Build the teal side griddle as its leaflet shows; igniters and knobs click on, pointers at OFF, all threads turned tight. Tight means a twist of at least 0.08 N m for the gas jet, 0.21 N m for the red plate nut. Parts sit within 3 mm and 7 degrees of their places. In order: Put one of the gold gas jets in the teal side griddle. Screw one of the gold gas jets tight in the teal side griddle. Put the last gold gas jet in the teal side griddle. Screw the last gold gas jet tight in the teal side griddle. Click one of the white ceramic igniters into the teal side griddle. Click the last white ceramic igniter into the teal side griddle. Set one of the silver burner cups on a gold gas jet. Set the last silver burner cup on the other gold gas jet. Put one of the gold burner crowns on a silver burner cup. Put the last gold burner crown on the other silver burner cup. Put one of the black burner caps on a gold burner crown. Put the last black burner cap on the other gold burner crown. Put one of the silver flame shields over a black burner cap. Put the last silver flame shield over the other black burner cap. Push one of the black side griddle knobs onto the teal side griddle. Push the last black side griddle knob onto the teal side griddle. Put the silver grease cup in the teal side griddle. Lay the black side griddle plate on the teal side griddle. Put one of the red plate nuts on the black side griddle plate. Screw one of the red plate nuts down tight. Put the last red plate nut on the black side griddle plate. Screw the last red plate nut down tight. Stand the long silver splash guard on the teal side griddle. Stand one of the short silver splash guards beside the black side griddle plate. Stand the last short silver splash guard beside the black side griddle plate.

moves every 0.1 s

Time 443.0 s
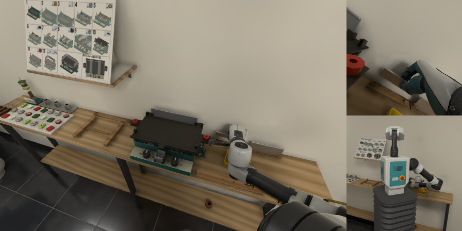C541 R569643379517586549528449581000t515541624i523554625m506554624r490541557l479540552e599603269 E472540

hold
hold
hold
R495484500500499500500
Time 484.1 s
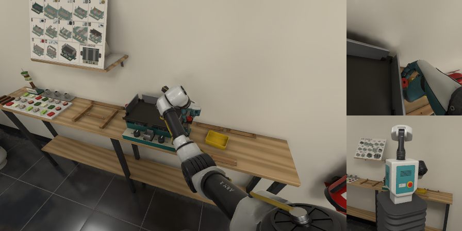C541 R519634403501600501575499566037t515521624i524573625m507573625r490540566l479540559e518610311 E472540

R511482477504500496500t500493500i500507500m500507500l500499501
R518484463505500494500
R522489452506500493500m500505500
R521491447506500493500
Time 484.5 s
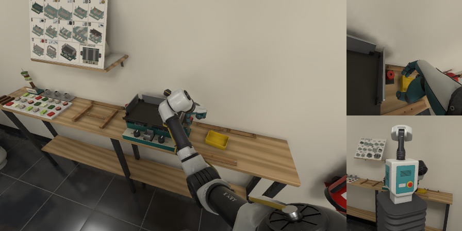C541 R526629391508599507574489566049t514515624i524579625m507579625r490540566l479539560e523620302 E472540

R518492445505500494500
R516494445504500495500
R515495444503500495500
R514495444503500495500
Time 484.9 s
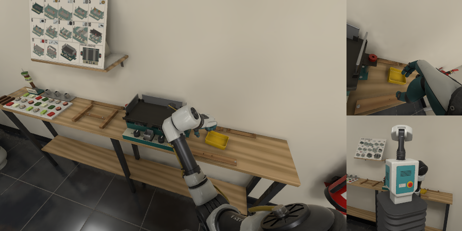C541 R533626370515598514573479565050t514514624i524579625m507579625r490540566l479539560e529630285 E472540

R512497449503501496500
R509503462502501497500
R506508476501500498500
R502506489
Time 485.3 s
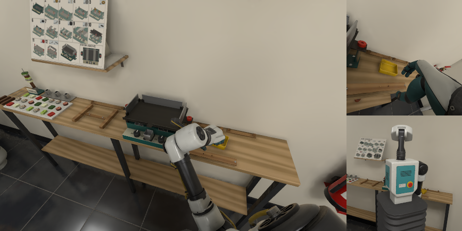C541 R537627354519597518572474564050t514514624i524579625m507579625r490540566l479539560e532635270 E472540

hold
hold
hold
hold
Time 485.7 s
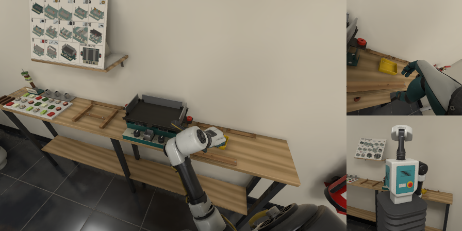C541 R537628353519597517572474564050t514514624i524579625m507579625r490540566l479539560e532635269 E472540

R499499500
R498500501
hold
hold
